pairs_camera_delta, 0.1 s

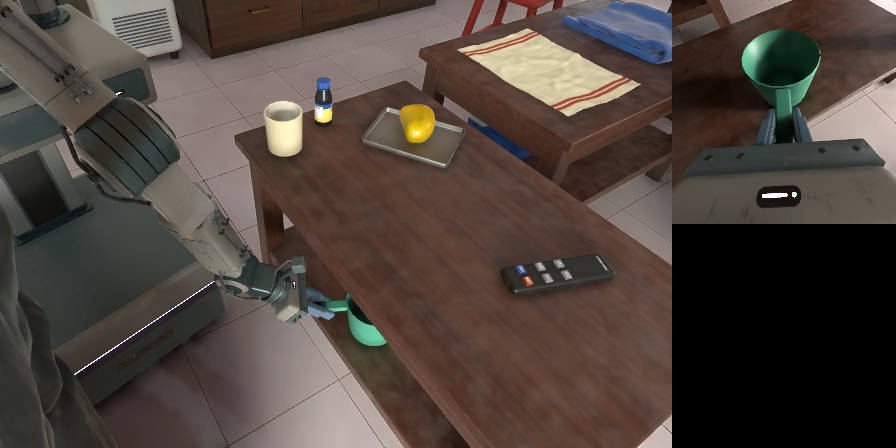R -20 177 991, 74 41 54, 11 71 -69, 22. Camera 1073, 3 -70 -72

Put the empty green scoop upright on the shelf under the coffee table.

position x=+0 y=+6 z=+6 rotation rx=+0.0 ry=+0.2 rz=+0.0 grip=-22
